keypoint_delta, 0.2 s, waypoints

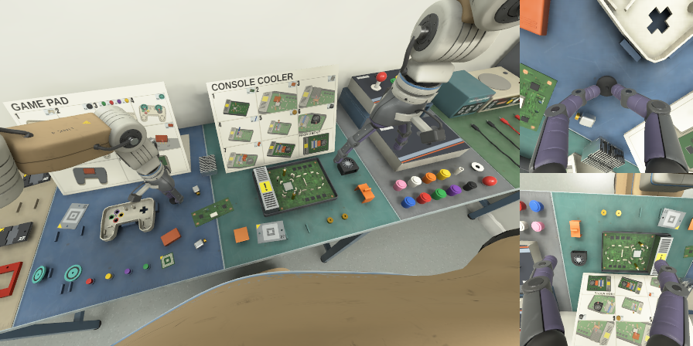R 242 358 292, 0 100 0, -97 0 -25, 126, tips 0 -74 146, 0 74 147. L -279 601 300, 0 100 0, -86 0 50, 14, tips 0 15 145, 0 -16 146. Base. Camera 627, 0 84 55, 100 0 0

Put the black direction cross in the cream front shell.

R500500500500500500500500500 L500487500511501493487501507t500493497i500511496 B500500500
